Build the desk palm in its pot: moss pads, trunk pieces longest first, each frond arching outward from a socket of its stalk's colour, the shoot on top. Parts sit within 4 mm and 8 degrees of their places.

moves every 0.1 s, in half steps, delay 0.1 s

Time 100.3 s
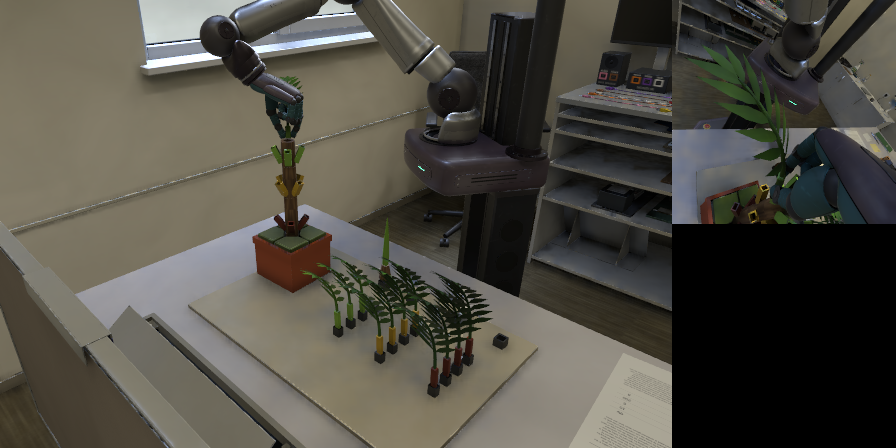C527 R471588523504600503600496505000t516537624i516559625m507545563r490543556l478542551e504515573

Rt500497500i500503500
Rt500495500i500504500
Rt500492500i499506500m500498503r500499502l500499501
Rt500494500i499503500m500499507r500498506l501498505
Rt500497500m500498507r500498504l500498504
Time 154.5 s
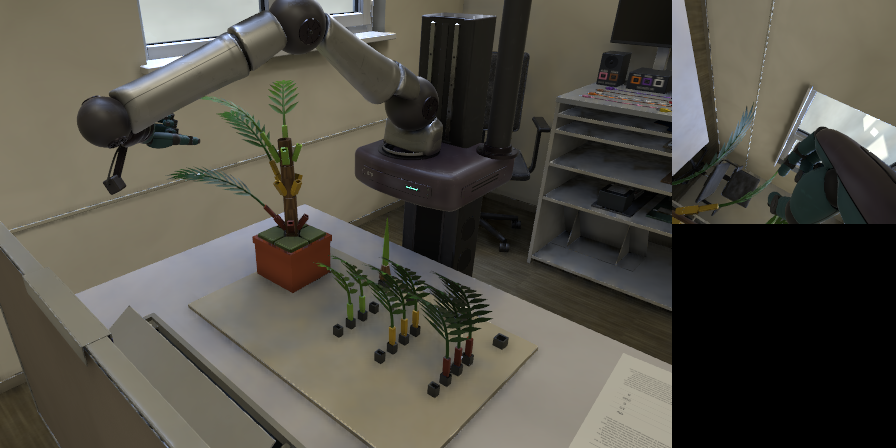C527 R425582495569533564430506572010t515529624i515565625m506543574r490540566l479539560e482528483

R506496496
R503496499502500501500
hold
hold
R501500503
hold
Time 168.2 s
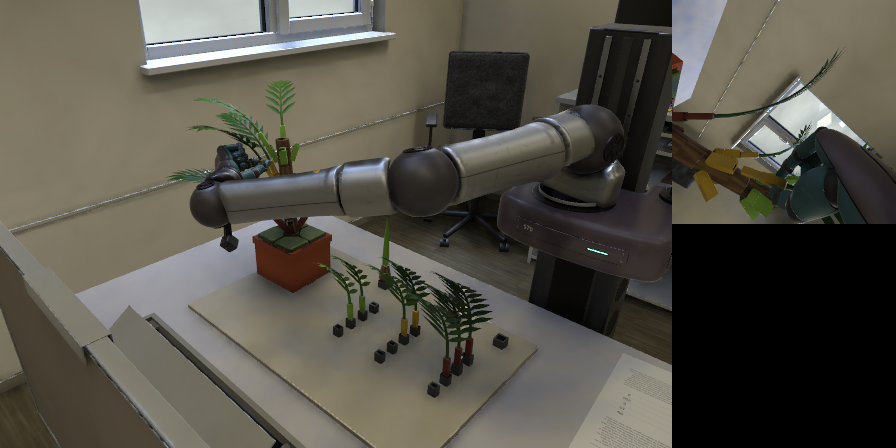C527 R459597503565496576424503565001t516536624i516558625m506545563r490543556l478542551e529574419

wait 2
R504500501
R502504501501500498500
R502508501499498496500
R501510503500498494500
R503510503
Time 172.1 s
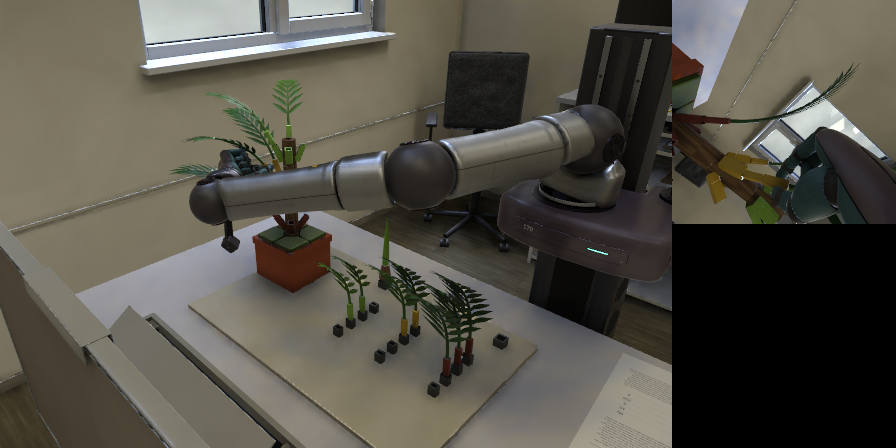C527 R460601503567500574426510567001t514536624i516558625m506545563r490543556l478542550e528572421

hold
hold
hold
R501494498
R499490497
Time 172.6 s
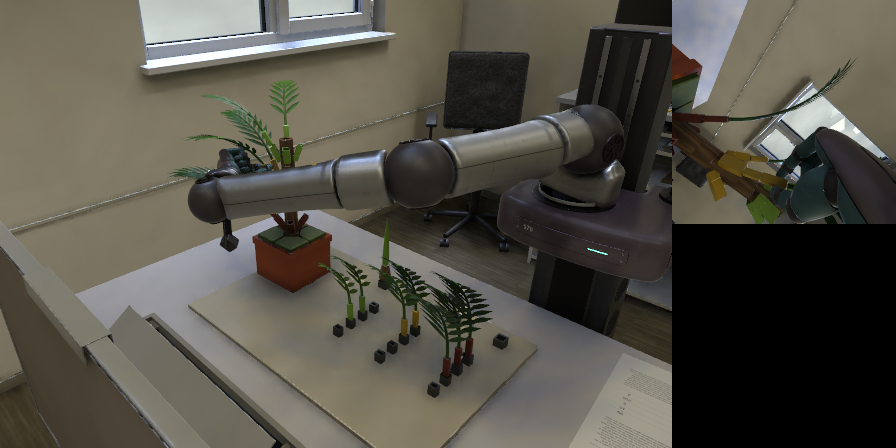C527 R460600503567500574426510567001t515536624i516558625m506545563r490543556l478542550e528572421

hold
hold
hold
hold
hold
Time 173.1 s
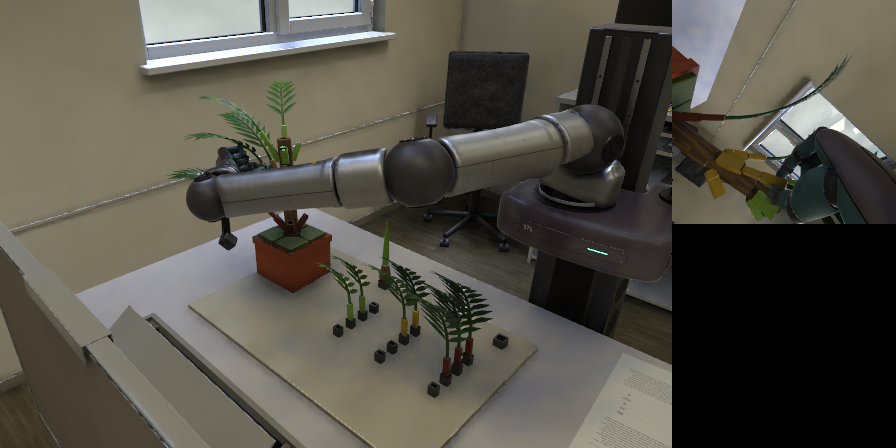C527 R460599503567500574426510567001t516536624i516558625m506545563r490543556l478542550e527572422

hold
R502498501501500503500
R502498501503502505500
R502498501504502508500
R502500501506502508500
R504504501
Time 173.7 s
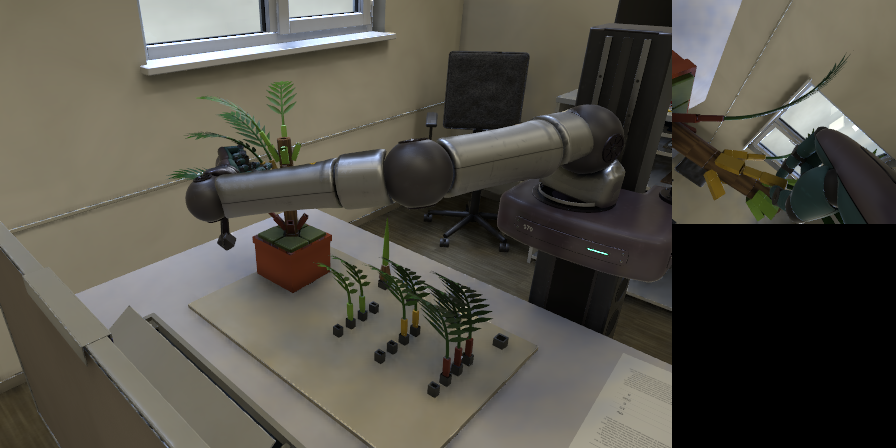C527 R460599503568501574427508567001t516536624i516558625m506545563r490543556l478542550e527572422

R506508502
R507508504
R507510504
R509510505
R502498501t504511496
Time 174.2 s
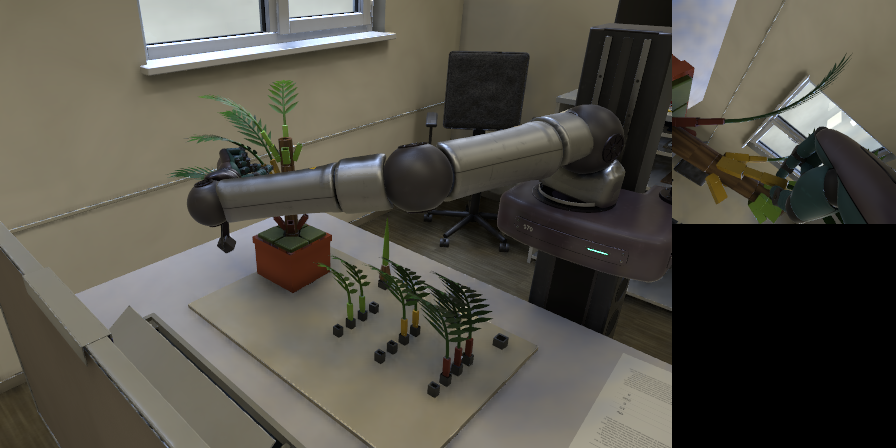C527 R460601503568501573427505568001t515536624i516558625m506545563r490543556l478542550e527574422

hold
hold
R502500501
hold
hold
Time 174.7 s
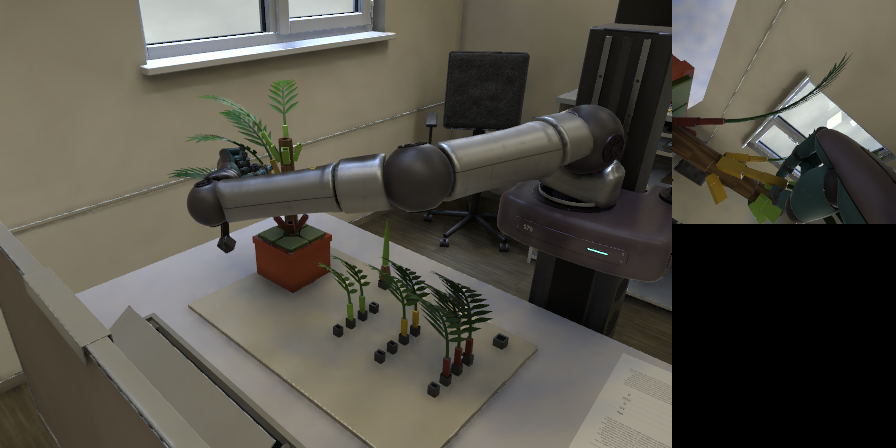C527 R460601503568501573427505568001t516536624i516558625m506545563r490543556l478542550e527574422

hold
R501496498
R499492497
R499490497
hold
hold
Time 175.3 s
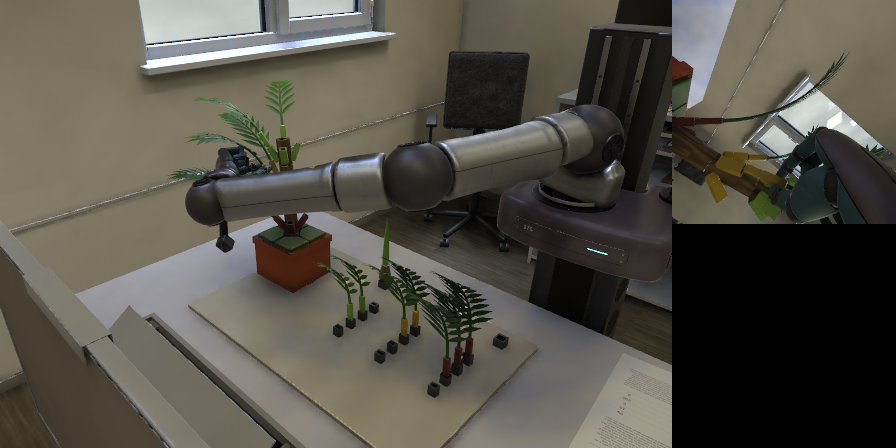C527 R459600503568501573427505568001t517536624i516558625m506545563r490543556l478542550e527573422

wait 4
R503498499
Rt501510497
hold
hold
hold
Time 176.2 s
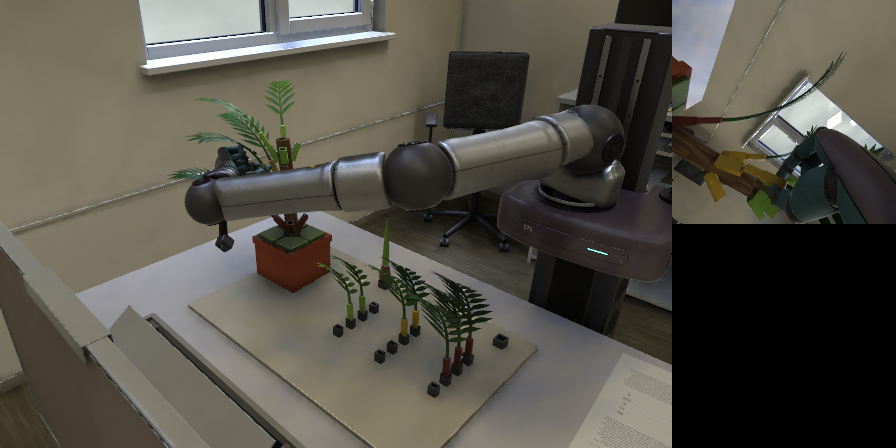C527 R459599502568501573427505568001t517536624i516558625m506545563r490543556l478542550e527573422

R502498501494502498500
R502498501490504497500
R499496502486504498500
R499498502486504498500
R501502503
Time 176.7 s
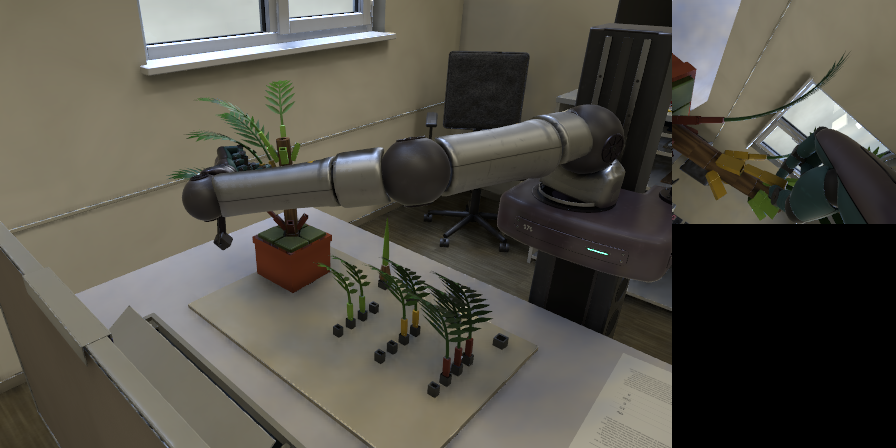C527 R459599502569504572428510569001t517536624i516558625m506545563r490543556l478542550e526571424

R505506504494502498500
R509510505
R509510505
R509510505
R508510507
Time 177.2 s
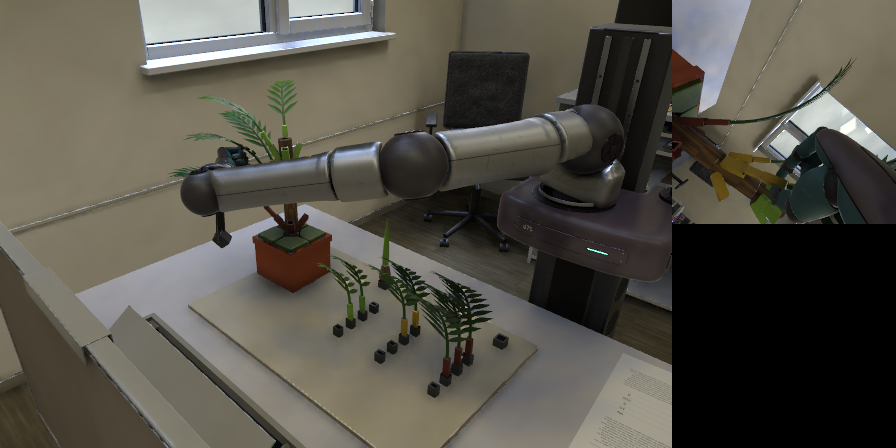C527 R460601503570506571429513569001t517536624i516558625m506545563r490543556l478542550e526570424

R500498500
hold
hold
hold
hold
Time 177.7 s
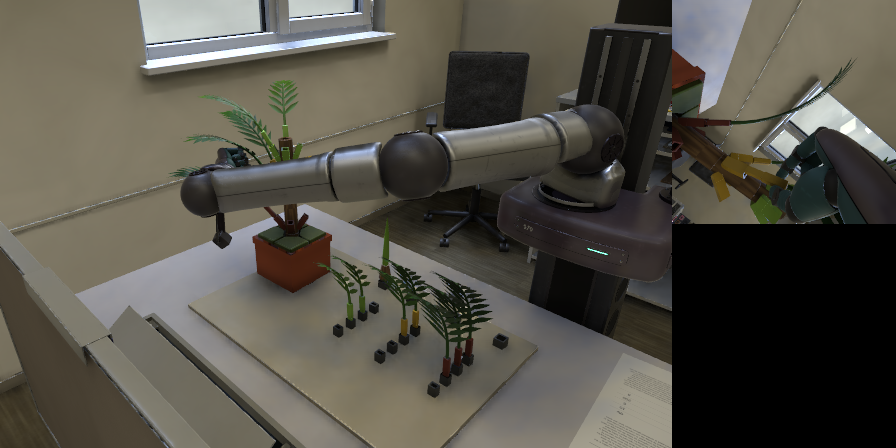C527 R459601503570506571429513569001t517536624i516558625m506545563r490543556l478542550e526570425

hold
R501494498
R499488497
R499488497
Rt500510497i501489496
hold
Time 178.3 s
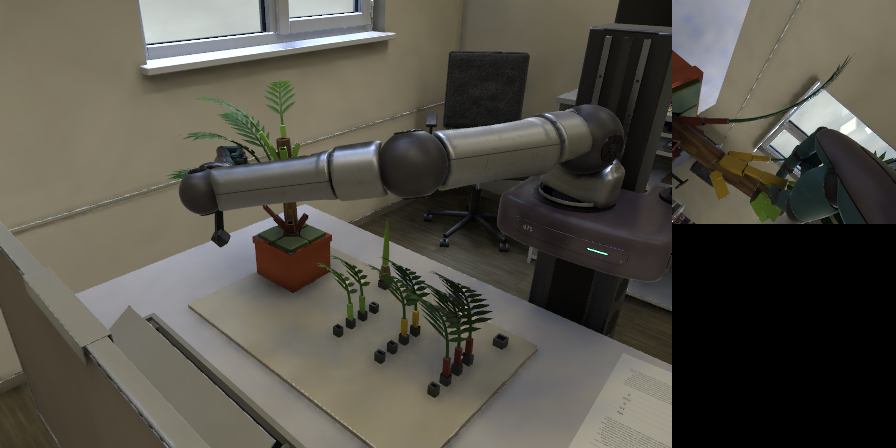C527 R459600503570506571429513569001t517536624i516558625m506545563r490543556l478542550e526570425

hold
hold
R502498501498496499500
R502498501494492498500
R502496501492488499500
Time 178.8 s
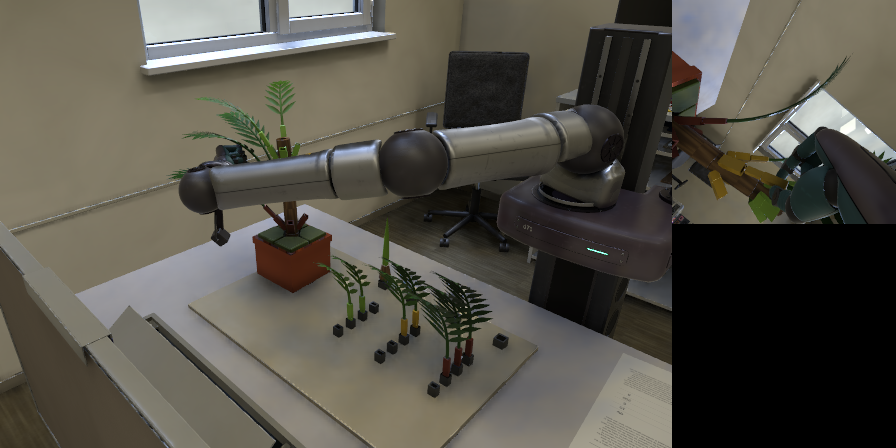C527 R459600502569506572428514568001t516535624i516558625m506545563r490543556l478542550e526569424

R503496503492488499500
R505500504
R507506504
R506510506
R506512506
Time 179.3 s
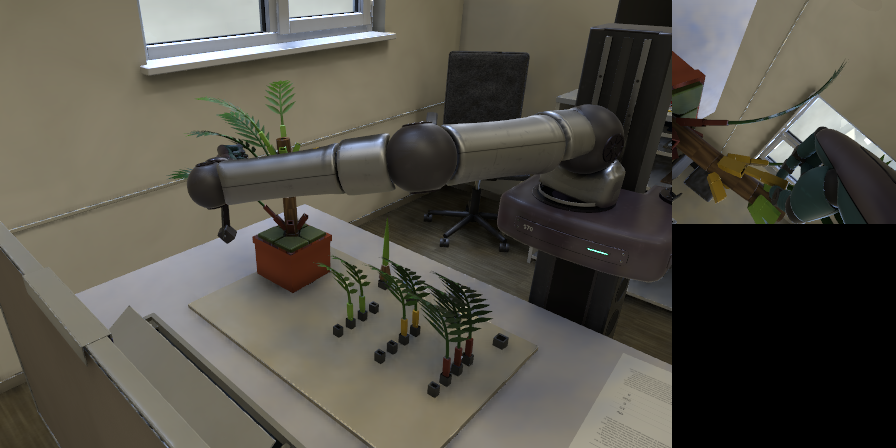C527 R459600503565509575424516563001t516535624i516558625m506545563r490543556l478542550e528566421

R507510504
R511510506
R501498498
hold
R498496499
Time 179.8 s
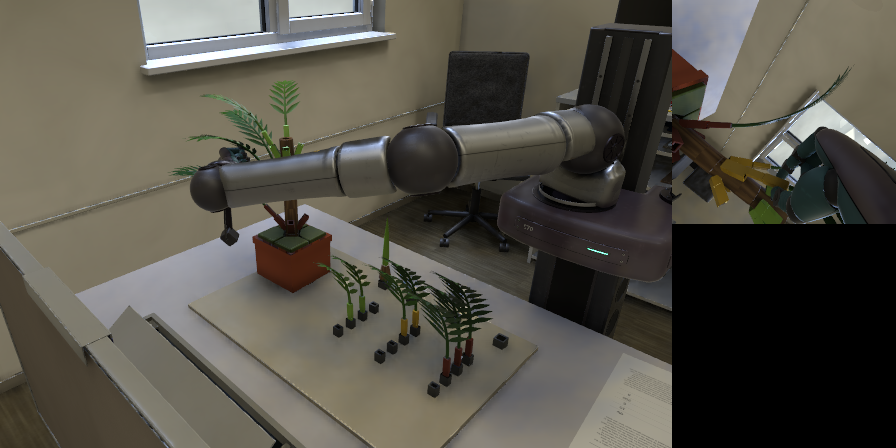C527 R459601503565508576424516563001t515535624i516558625m506545563r490543556l478542550e528567421

hold
hold
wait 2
R501494498
R499488497
R499488497
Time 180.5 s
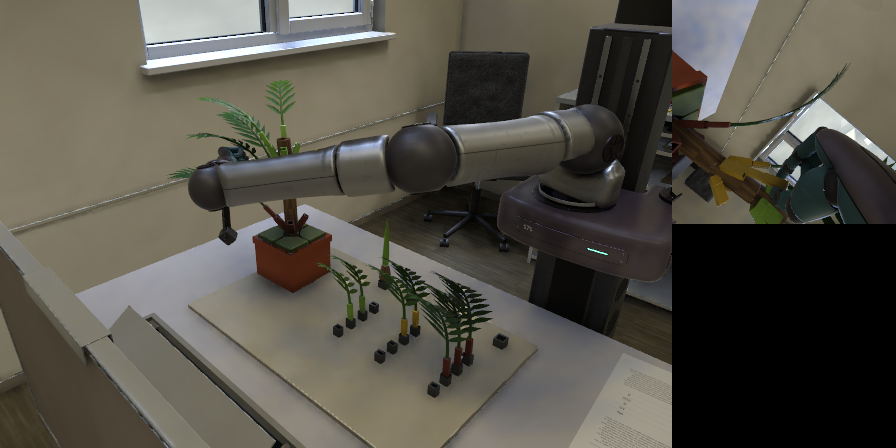C527 R459601503565509575424516563001t515535624i516558625m506545563r490543556l478542550e528567421

hold
hold
R502498501
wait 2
R504498501497500501500
R507496504491498503500
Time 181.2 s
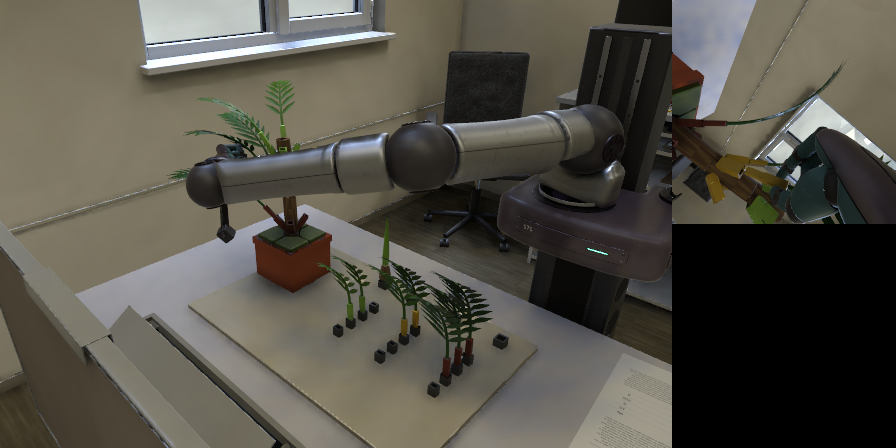C527 R458600503565509575424517563001t516535624i516558625m506545563r490543556l478542550e528566421

R509496505490498505500
R509498505
R508504502
R506506502
R507508504498500499500
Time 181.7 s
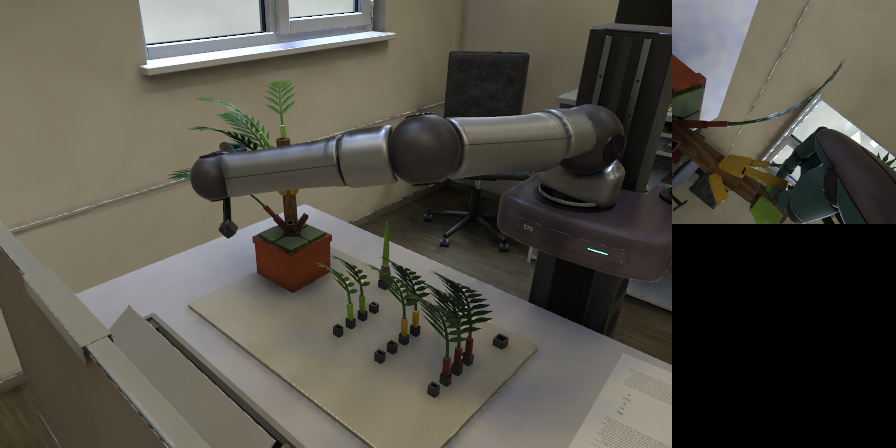C527 R459600504564513576423518562001t516535624i516558625m506545563r490543556l478542550e529563420

R507508504
R507508504
R502498501500500500500
hold
Rt504511497
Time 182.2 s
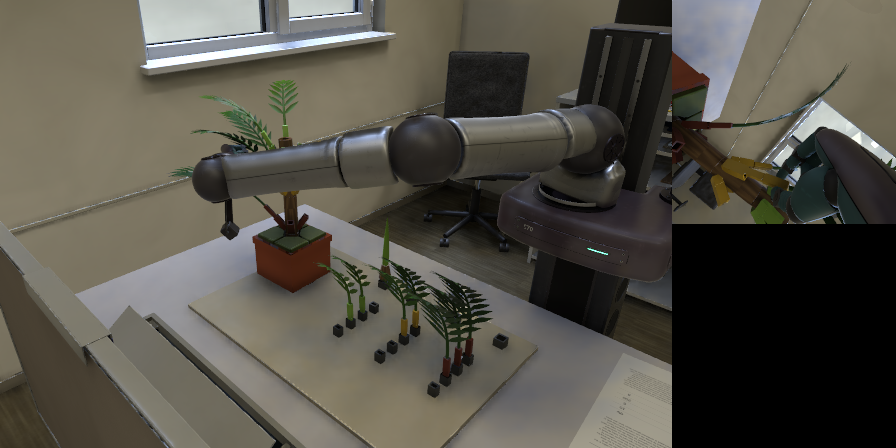C527 R460601504564513576423518562001t515535624i516558625m506545563r490543556l478542550e529563420

hold
hold
hold
R500494500
R499490497
hold
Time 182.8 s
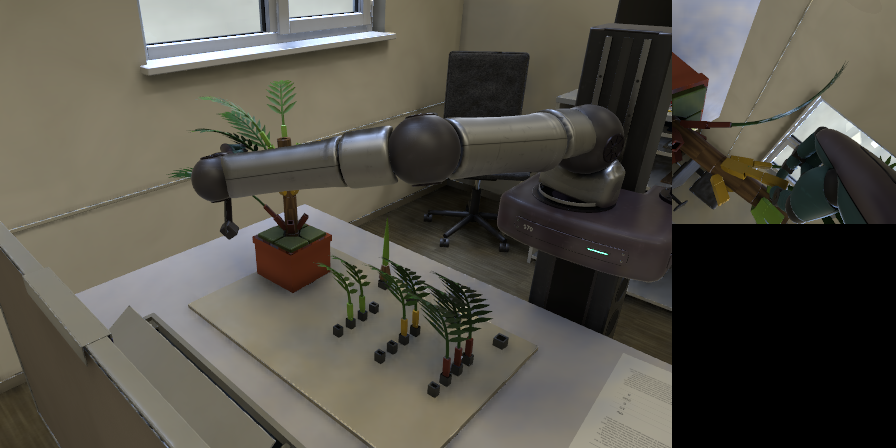C527 R460600504564513575424518562001t516535624i516558625m506545563r490543556l478542550e529563421

R501492498
hold
hold
hold
hold
R500500500503502499500
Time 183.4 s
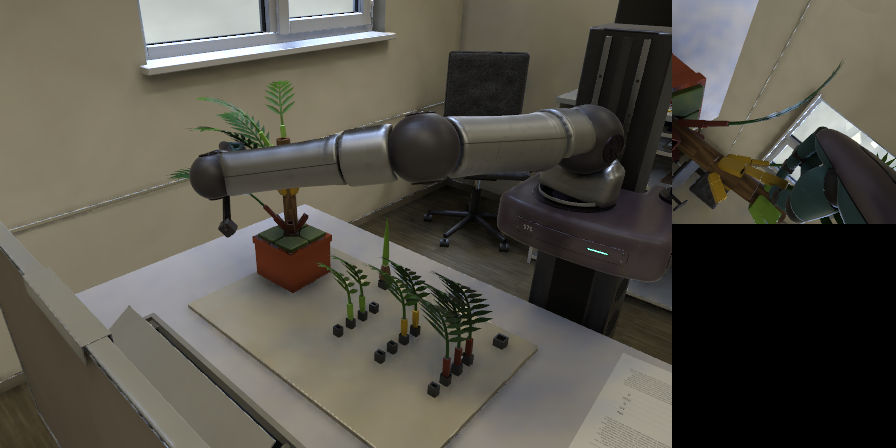C527 R459599504564513575424518562001t516535624i516558625m506545563r490543556l478542550e529563421

R498502499508502496500t501511496
R496506499510504495500
R496506499510504495500
R499506502
R503508503
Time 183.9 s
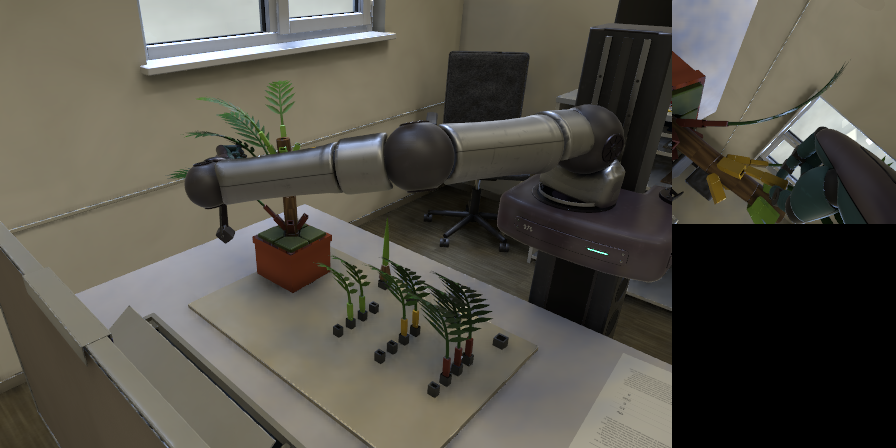C527 R458600503566507575426517565001t516536624i516558625m506545563r490543556l478542550e527567423

R507510504
R507510504
R509510505
R502498501
R500498500500500500500
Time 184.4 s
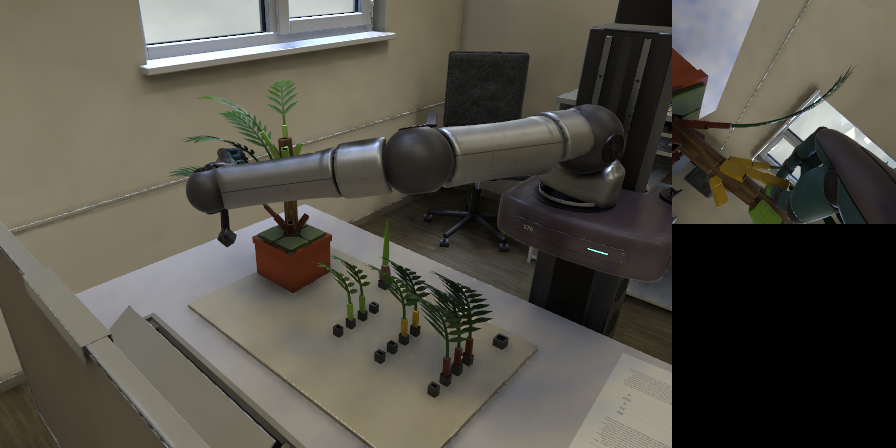C527 R459601504566507575426517565001t515535624i516558625m506545563r490543556l478542550e527568423

hold
hold
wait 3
R500496500
R499492497
R499490497
